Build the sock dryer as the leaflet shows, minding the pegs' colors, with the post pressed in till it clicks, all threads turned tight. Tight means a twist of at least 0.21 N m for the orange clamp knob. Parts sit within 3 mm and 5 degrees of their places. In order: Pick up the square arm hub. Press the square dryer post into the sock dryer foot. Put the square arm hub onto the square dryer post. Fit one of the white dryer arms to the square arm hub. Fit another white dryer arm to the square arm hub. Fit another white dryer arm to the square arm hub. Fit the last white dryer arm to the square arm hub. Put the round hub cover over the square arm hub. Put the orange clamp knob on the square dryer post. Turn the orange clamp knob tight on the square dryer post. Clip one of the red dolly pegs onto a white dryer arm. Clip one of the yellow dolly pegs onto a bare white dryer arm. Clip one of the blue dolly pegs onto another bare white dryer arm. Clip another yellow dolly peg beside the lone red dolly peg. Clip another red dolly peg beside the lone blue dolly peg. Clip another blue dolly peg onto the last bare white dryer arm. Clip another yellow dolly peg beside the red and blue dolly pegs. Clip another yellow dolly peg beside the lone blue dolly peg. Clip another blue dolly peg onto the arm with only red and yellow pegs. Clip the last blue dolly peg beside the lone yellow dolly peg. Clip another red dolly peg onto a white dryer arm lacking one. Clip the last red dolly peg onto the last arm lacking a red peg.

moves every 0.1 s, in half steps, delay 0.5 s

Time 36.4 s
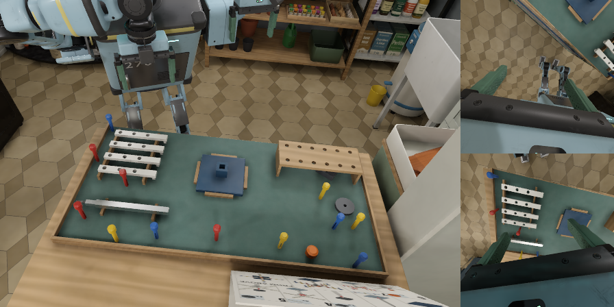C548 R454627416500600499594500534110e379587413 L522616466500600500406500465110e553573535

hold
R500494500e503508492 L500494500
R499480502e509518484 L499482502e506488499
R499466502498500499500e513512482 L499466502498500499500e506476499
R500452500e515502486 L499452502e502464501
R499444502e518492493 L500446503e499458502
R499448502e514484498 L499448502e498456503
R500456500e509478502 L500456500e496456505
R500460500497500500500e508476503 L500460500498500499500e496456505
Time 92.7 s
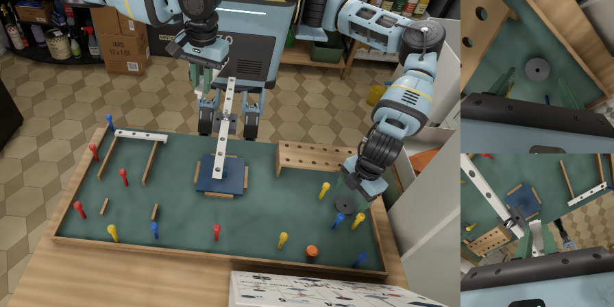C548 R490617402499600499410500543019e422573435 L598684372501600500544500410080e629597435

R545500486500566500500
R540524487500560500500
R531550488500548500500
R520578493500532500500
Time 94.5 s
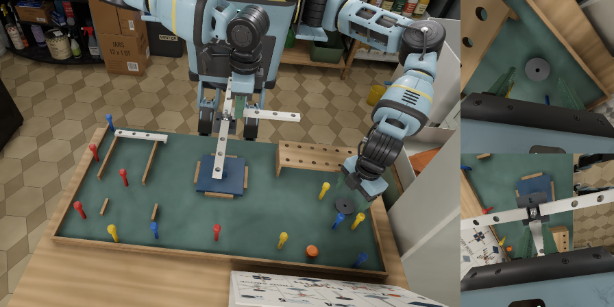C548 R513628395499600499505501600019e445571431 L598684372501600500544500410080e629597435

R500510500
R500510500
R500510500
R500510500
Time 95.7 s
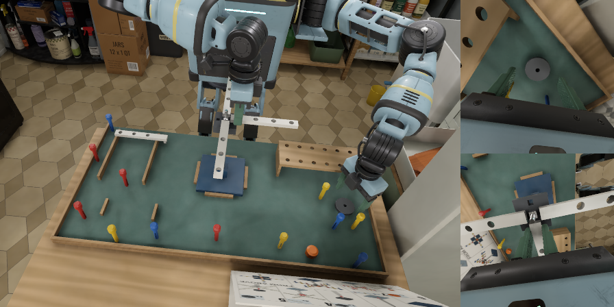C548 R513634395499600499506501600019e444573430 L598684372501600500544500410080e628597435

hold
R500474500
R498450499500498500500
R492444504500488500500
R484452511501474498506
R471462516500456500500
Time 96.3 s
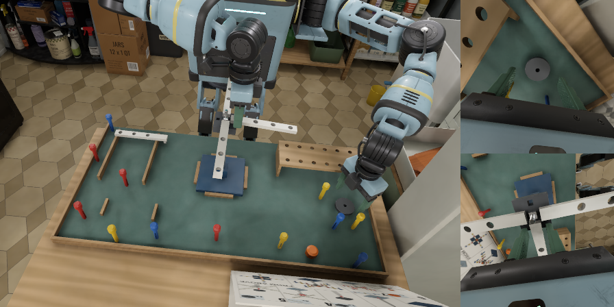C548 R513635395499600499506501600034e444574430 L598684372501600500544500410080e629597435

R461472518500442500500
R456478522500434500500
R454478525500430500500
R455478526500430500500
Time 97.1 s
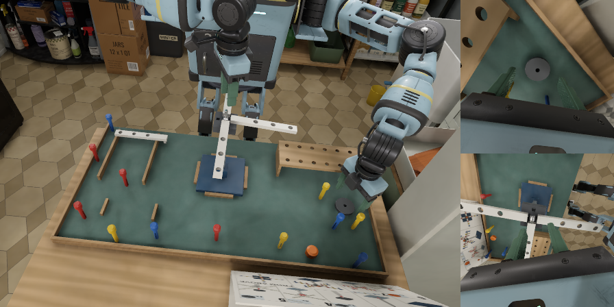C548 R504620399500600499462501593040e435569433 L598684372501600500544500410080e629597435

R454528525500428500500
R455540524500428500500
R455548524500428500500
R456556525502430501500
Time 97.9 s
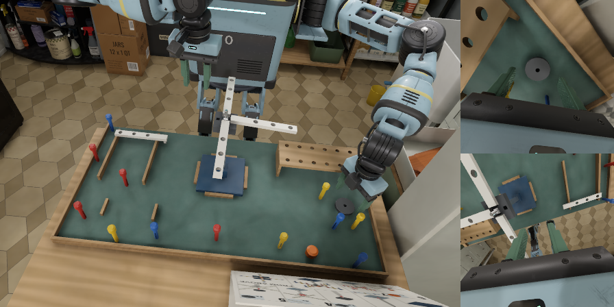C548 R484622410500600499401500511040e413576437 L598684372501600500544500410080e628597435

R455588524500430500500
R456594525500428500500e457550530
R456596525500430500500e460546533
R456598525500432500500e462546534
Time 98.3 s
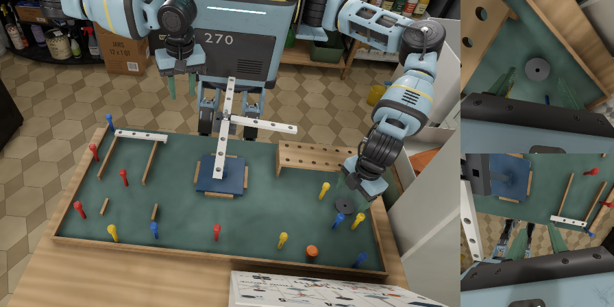C548 R474635415500600499409500459040e402586441 L598683372501600500544500410080e628597435

R458594523500436500500
R467574518500450500500
R479550512500466500500
R491524506500482500500
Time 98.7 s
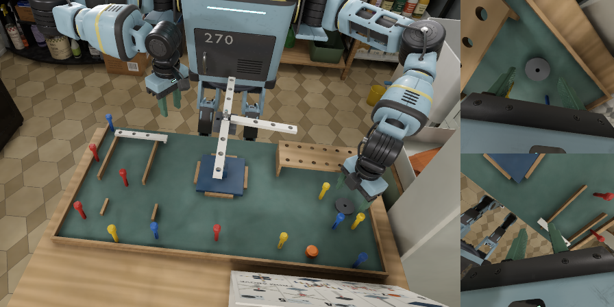C548 R465655421500600499443499418040e392598447 L598684372501600500544500410080e628597435

hold
hold
hold
hold
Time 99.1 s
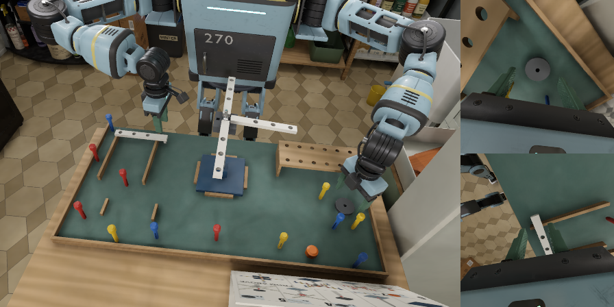C548 R456674426500600500485500401040e385607453 L597684372501600500544500410080e629597435

R498514499
R498528499
R500534500
R502530501
R500528500
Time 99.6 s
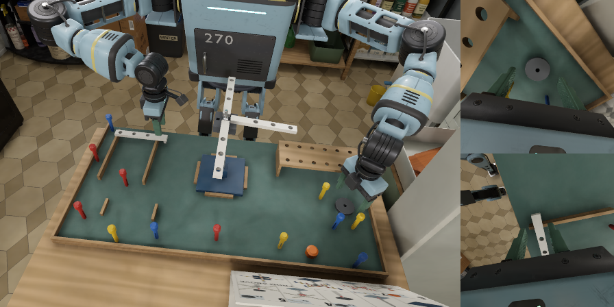C548 R455677427500600500493500400040e384608454 L598684372501600500544500410080e628597435

R500526500
R500518500
R500510500500500500470
hold
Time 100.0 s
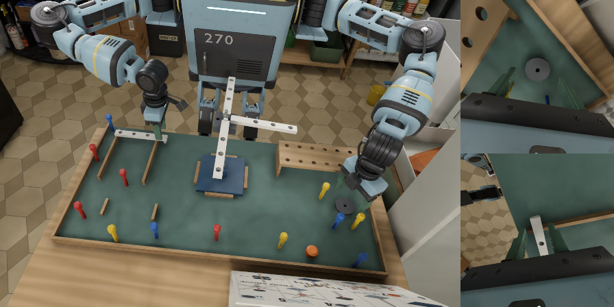C548 R454683426500600500493500400040e385611454 L598684372501600500544500410080e628597435

hold
hold
R500496500
R504478498
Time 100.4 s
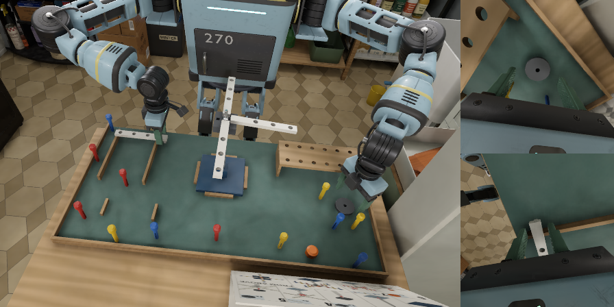C548 R454688426500600500493500400040e385614454 L598684372501600500544500410080e628597435

R509456494e503474492
R518432489499500502500e509460484
R526412482e517456478
R531398478e521450476
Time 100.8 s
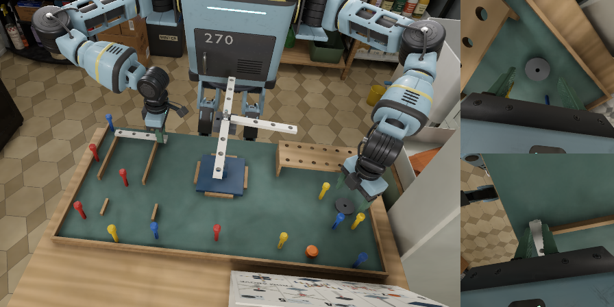C548 R454688426500600500493500400019e385614454 L598684372501600500544500410080e628597435

R531394478e524448475
R531392476e528446476
R532392477e534446475
R536394475e539448474
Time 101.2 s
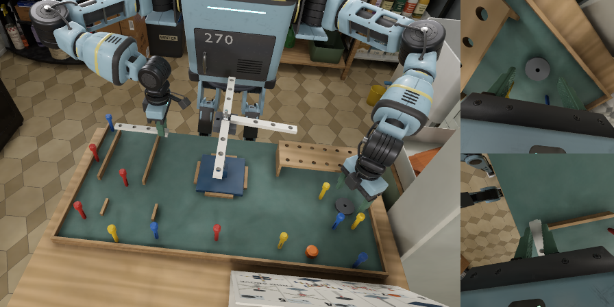C548 R457676425499600499493499400019e386609452 L598683372501600500544500410080e628597435

R539398472502498501500e545446474
R546402465
R557412460499500502500
R570432453499500502500
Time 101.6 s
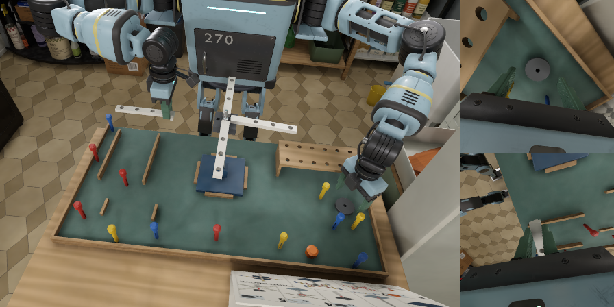C548 R464653420499600499493499400019e391598447 L598684372501600500544500410080e628597435

R580456443
R583490440500498503500
R576516445
R557528458
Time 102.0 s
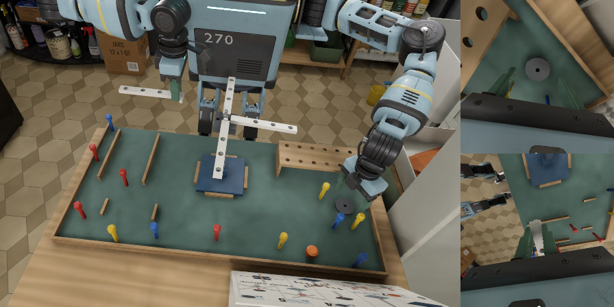C548 R473631413499600500493500400019e401586441 L598684372501600500544500410080e628597435

R535526474497500500500
R515516486
hold
hold
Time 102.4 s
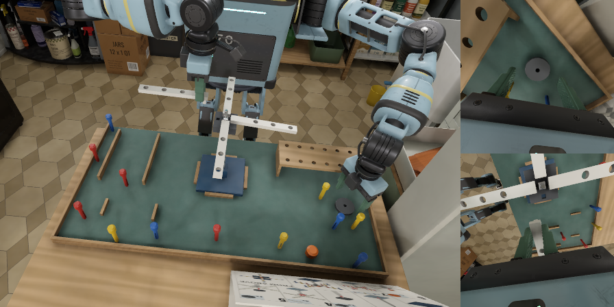C548 R491624401497600500494500400019e420580433 L598684372501600500544500410080e628597435

R500500500
hold
R500502500
R498506499
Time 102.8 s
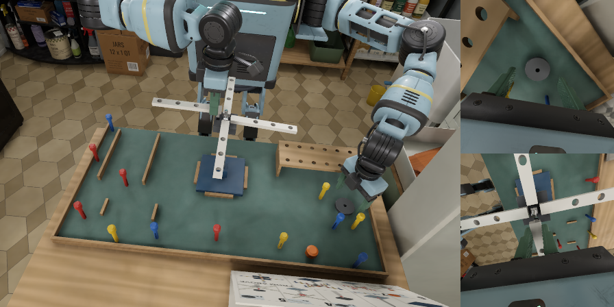C548 R497628396496600499494499400019e430583429 L598684372501600500544500410080e628597435

R498510499
R500510500
R500510500
R500510500
R500510500
R500510500
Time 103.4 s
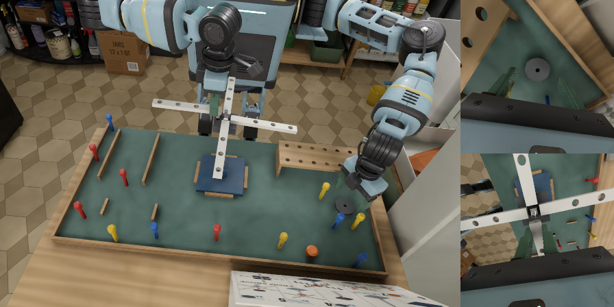C548 R497629396496600499494499400019e430583429 L598684372501600500544500410080e628597435

R500510500
R500510500
R500508500
R500508500
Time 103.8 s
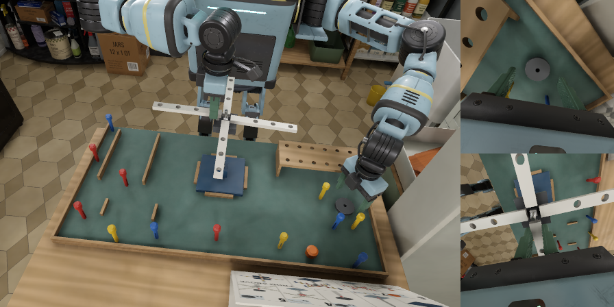C548 R497631396496600499494499400019e430584429 L598684372501600500544500410080e628597435

R500506500
R500502500500498500515
hold
hold
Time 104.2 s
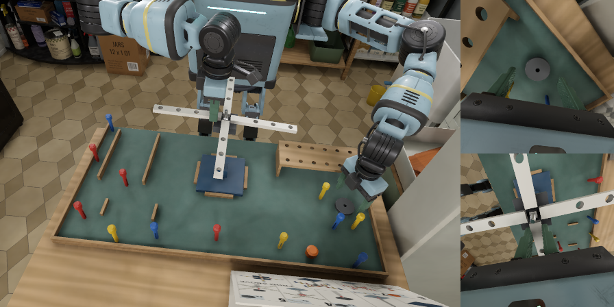C548 R497633396496600499494499400019e430585428 L598684372501600500544500410080e628597435

hold
hold
hold
hold
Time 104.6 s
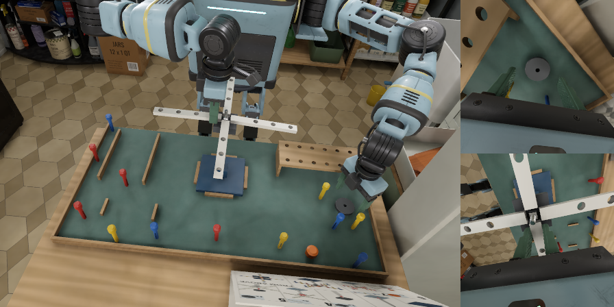C548 R497634396496600499495499400029e430586428 L598684372501600500544500410080e628597435

hold
L500514500
L500526500
L500532500e501528498
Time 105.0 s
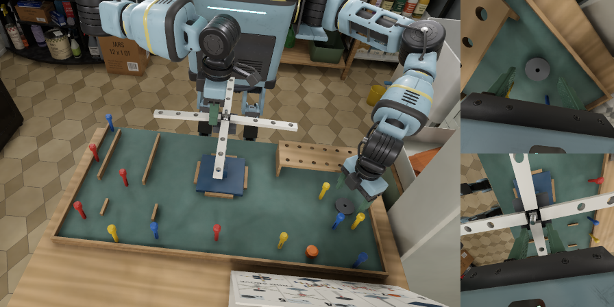C548 R497634396496600499495499400034e430586428 L598684372501600500544500410080e628597435

Re502494501 L501528498e503528500
L502528501
L500522500
L500518500
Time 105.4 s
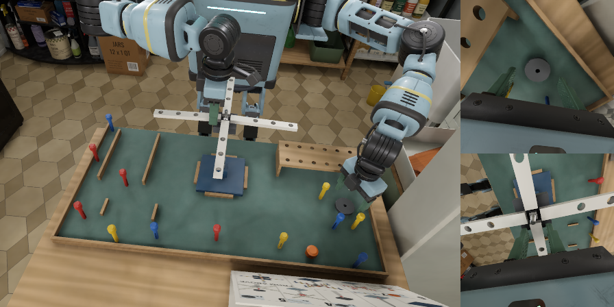C548 R497634396496600499495499400034e430586428 L598686372501600500544500410080e628598435

L500508500500502500466
L498502499
hold
L500500500
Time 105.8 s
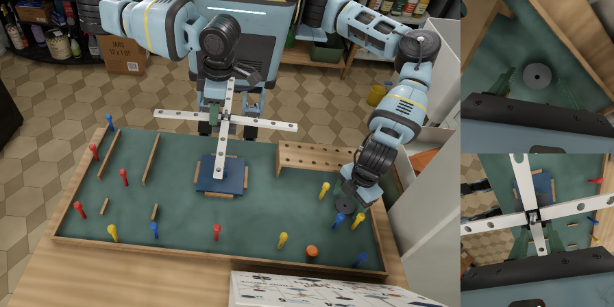C548 R497634396496600499495499400034e430585428 L598692372501600500544500410080e628602435

hold
hold
R500498500 L500496500
R498482499500502500500 L499476502
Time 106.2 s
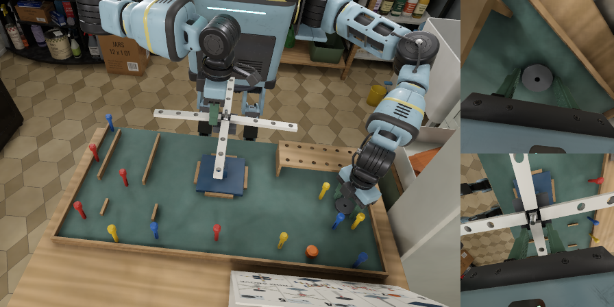C548 R497634396496600499495499400034e430585428 L598693372501600500543500410056e628604434

R494466498500506500500 L496448502
R471470496500518500500 L483418502
R444486488500534500500 L467398508
R414492481500552497500 L450390513e498444506
R395494476500564497508 L438390516
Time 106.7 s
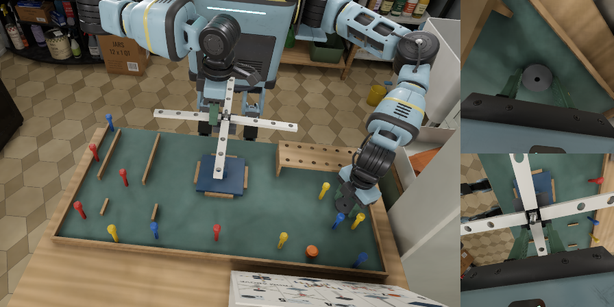C548 R497634396496600499495499400034e430585428 L598693372501600500543500410054e628604434

R385494473500570500500 L431392518
R385496473500570500500 L431394518
R386502475498570499500e434498538 L432396517
R385514473498572499500 L430396517
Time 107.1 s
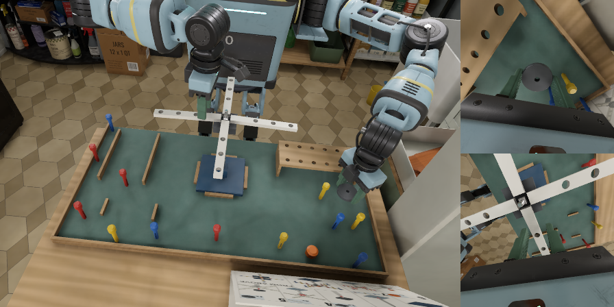C548 R489629394496600500476499403034e425583430 L593674373500600500543499410054e630596436

R391538475498566499500 L423402519e460446490
R401566478498560499500 L416410522
R423590482499548502500 L406420522
R445610486499534502500 L396432525
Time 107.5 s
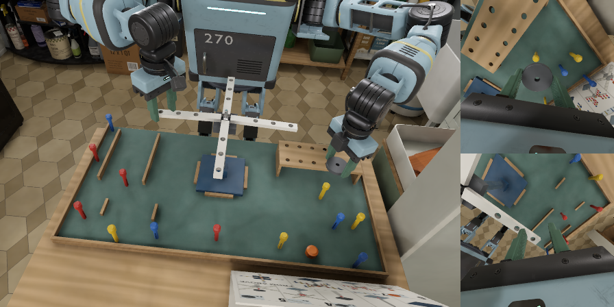C548 R464628388498600501431499428042e409583437 L578650377501600500544499410054e627585436

R469616492500518500500 L390450527
R485610496500508500500 L386466529e422466481
R496588499 L382484531e414472481
R500560500 L379500531e408484479
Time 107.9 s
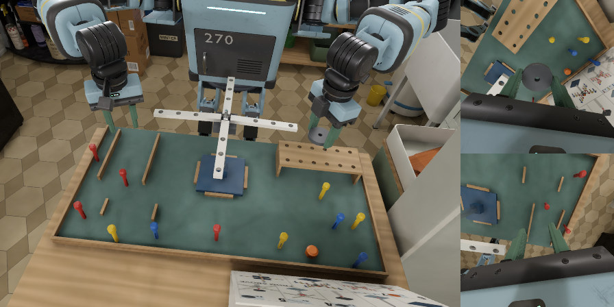C548 R441638383500600500405500469042e397587444 L560629381501600500544499410054e618574434

R502530501 L383516529e408496479
L392524527
R500500500 L418522523
L445518516
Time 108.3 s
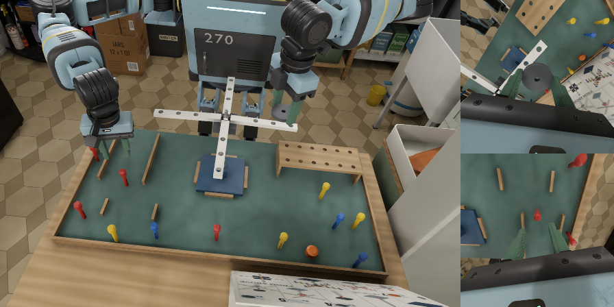C548 R435662382499600500402499481042e393598445 L536619387501600500544499410054e603566430

L472508507
R501498498
hold
hold
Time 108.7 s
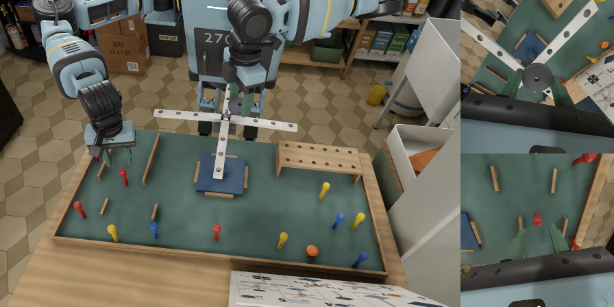C548 R435668382499600500402499481042e393601445 L511623394501600500544499410054e583564426

L500502500
L500504500
L501506498498500499500
L501508498
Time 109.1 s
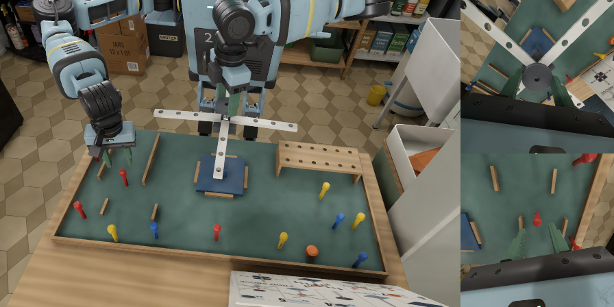C548 R435668382499600500402499481042e393602445 L506625395500600499544499410054e577565425

L500510500
L500510500
L500510500
L500510500
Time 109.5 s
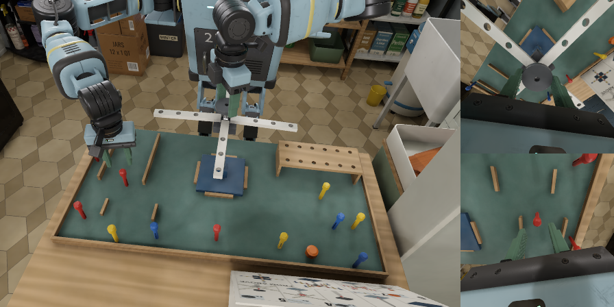C548 R435668382499600500402499481042e393602445 L506625395500600499544499410054e577565425

L500510500
L500510500
L500510500
L501510498
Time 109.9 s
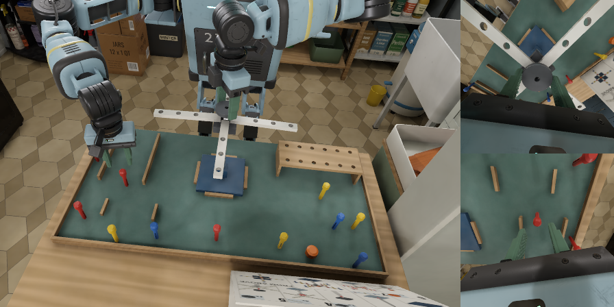C548 R435668382499600500402499481042e393602445 L506627395501600499544499410054e577566424

L501510498
L500510500
L500510500
hold
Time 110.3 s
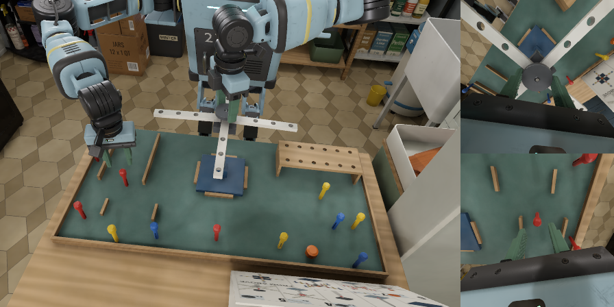C548 R435668382499600500402499481042e393602445 L506629395501600499544499410054e577567424

L500502500500500500516
hold
hold
hold
